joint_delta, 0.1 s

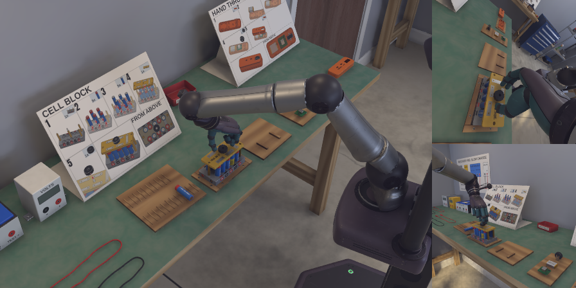R joints -29 40 -18 70 -14 98 135, 537 75 110, 0 0 -100, -52 -86 0, 44, tips 15 17 124, 24 76 125, 6 76 125, -10 40 67, -22 39 60. Torso joints 593. Base. Camera 24 1193 1235, 32 -67 -68, -89 -45 2

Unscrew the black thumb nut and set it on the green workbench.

R500509501510503481506492t500505500i500495500m500496500r500500500l501500500 B500500500
